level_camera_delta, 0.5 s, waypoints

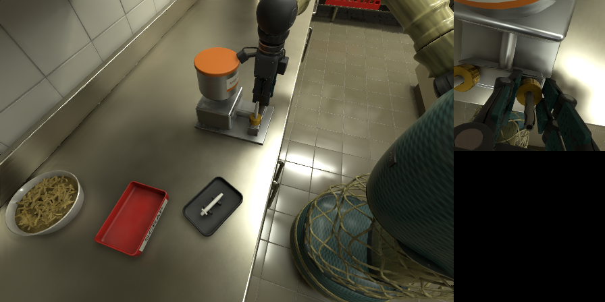R 102 448 515, -1 100 0, 40 0 92, 31. Camera 536, -2 83 56, 100 2 0

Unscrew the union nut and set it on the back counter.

R501499499500385500490
